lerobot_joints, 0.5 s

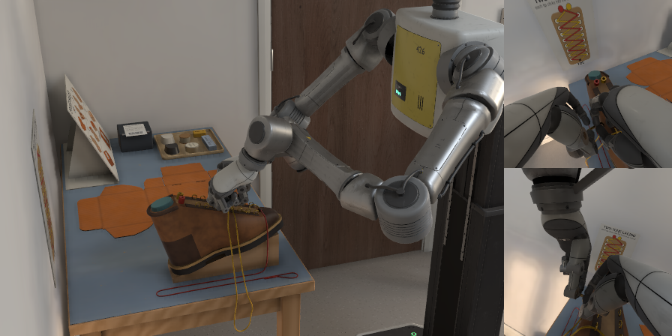R joints 38 25 -64 109 -12 -66 88, 628 53 209, 38 37 -85, 91 3 42, 0, tips 19 44 122, 19 58 123, 7 48 71, -11 46 63. L joints 48 41 -53 115 43 -78 81, 626 73 213, -17 -32 -93, -98 -1 19, 2, tips 18 -38 122, 19 -65 124, 7 -47 71, -11 -44 64. Torso joints 831. Base. Camera 941 1406 935, -24 -88 -41, -96 27 -2
{"right_j1.pos": 38.5, "right_j2.pos": 24.9, "right_j3.pos": -63.9, "right_j4.pos": 109.5, "right_j5.pos": -12.3, "right_j6.pos": -65.9, "right_j7.pos": 88.3, "right_grip.pos": 0, "right_thumb_x.pos": 18.5, "right_thumb_y.pos": 43.5, "right_thumb_z.pos": 122.2, "right_index_x.pos": 19.5, "right_index_y.pos": 57.5, "right_index_z.pos": 123.1, "right_middle_x.pos": 7.3, "right_middle_y.pos": 48.1, "right_middle_z.pos": 71.1, "right_ring_x.pos": -11.1, "right_ring_y.pos": 45.7, "right_ring_z.pos": 63.2, "left_j1.pos": 47.8, "left_j2.pos": 41.1, "left_j3.pos": -53.3, "left_j4.pos": 114.7, "left_j5.pos": 42.9, "left_j6.pos": -78.4, "left_j7.pos": 80.5, "left_grip.pos": 2, "left_thumb_x.pos": 17.5, "left_thumb_y.pos": -37.6, "left_thumb_z.pos": 122.3, "left_index_x.pos": 18.5, "left_index_y.pos": -64.5, "left_index_z.pos": 123.7, "left_middle_x.pos": 7.1, "left_middle_y.pos": -47.4, "left_middle_z.pos": 70.7, "left_ring_x.pos": -11.0, "left_ring_y.pos": -44.0, "left_ring_z.pos": 64.2, "t1.pos": 830.9, "forward.pos": 0.0, "left.pos": 0.0, "turn_left.pos": 0.0}

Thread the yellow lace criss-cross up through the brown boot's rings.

{"right_j1.pos": 38.5, "right_j2.pos": 24.9, "right_j3.pos": -63.9, "right_j4.pos": 109.5, "right_j5.pos": -12.3, "right_j6.pos": -65.9, "right_j7.pos": 88.3, "right_grip.pos": 0, "right_thumb_x.pos": 18.6, "right_thumb_y.pos": 51.9, "right_thumb_z.pos": 118.3, "right_index_x.pos": 20.3, "right_index_y.pos": 50.6, "right_index_z.pos": 120.4, "right_middle_x.pos": 7.3, "right_middle_y.pos": 49.0, "right_middle_z.pos": 68.2, "right_ring_x.pos": -11.1, "right_ring_y.pos": 46.6, "right_ring_z.pos": 60.4, "left_j1.pos": 47.8, "left_j2.pos": 41.1, "left_j3.pos": -53.3, "left_j4.pos": 114.6, "left_j5.pos": 42.9, "left_j6.pos": -78.4, "left_j7.pos": 80.5, "left_grip.pos": 4, "left_thumb_x.pos": 17.4, "left_thumb_y.pos": -36.4, "left_thumb_z.pos": 122.1, "left_index_x.pos": 18.0, "left_index_y.pos": -65.5, "left_index_z.pos": 123.6, "left_middle_x.pos": 7.1, "left_middle_y.pos": -46.6, "left_middle_z.pos": 78.8, "left_ring_x.pos": -11.0, "left_ring_y.pos": -43.0, "left_ring_z.pos": 70.2, "t1.pos": 830.9, "forward.pos": 0.0, "left.pos": -0.1, "turn_left.pos": 0.0}
